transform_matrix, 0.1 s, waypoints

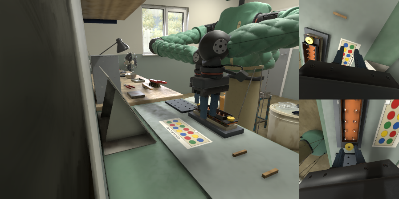R 701 216 952, 0 -1 -100, 100 7 0, 31. L 889 409 992, 0 0 -100, 100 -10 0, 31. Base. Camera 1299 706 1193, -50 -81 -30, -84 54 -3
right matrix: -0.069 0.998 0.002 0.701 0.998 0.069 -0.007 0.216 -0.007 0.002 -1.000 0.952; gripper: 0.031
left matrix: 0.097 0.995 -0.002 0.889 0.995 -0.097 -0.002 0.409 -0.002 -0.002 -1.000 0.992; gripper: 0.031
base: 0.000 0.000 0.000

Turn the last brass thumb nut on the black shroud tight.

right matrix: -0.072 0.997 0.000 0.701 0.997 0.072 -0.002 0.217 -0.002 0.000 -1.000 0.950
left matrix: 0.095 0.996 -0.001 0.889 0.996 -0.095 -0.004 0.408 -0.004 -0.001 -1.000 0.992; gripper: 0.030
base: 0.000 0.000 -0.001
